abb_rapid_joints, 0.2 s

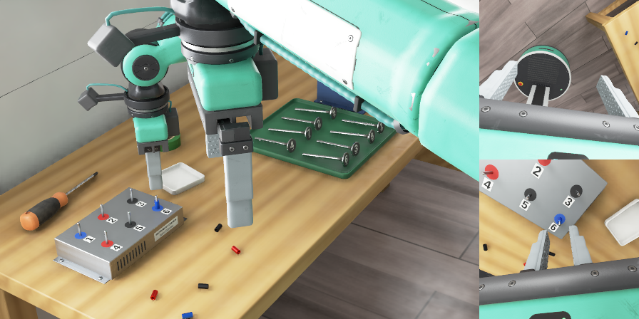R joints -53 125 25 75 121 -66 2, 621 -582 859, 1 0 -100, 0 -100 0, 28. L joints 126 4 -99 69 -55 98 -116, 574 -69 1156, 0 0 -100, 0 -100 0, 110. Torso joints 515. Camera 659 537 1528, -14 -85 -50, -98 18 -4
T_ROB_R: MoveAbsJ [-52.5,125.4,25.5,74.6,120.6,-66.3,1.6], vmax, fine, tool0;
T_ROB_R: g_MoveTo 27.7;
T_ROB_L: MoveAbsJ [125.8,3.7,-98.8,68.5,-54.6,97.5,-115.5], vmax, fine, tool0;
T_ROB_L: g_MoveTo 110.0;
Set_torso [514.8];

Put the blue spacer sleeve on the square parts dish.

T_ROB_R: MoveAbsJ [-54.1,125.4,25.7,74.3,120.6,-65.1,1.5], vmax, fine, tool0;
T_ROB_L: MoveAbsJ [125.8,3.6,-98.8,68.5,-54.6,97.6,-115.6], vmax, fine, tool0;
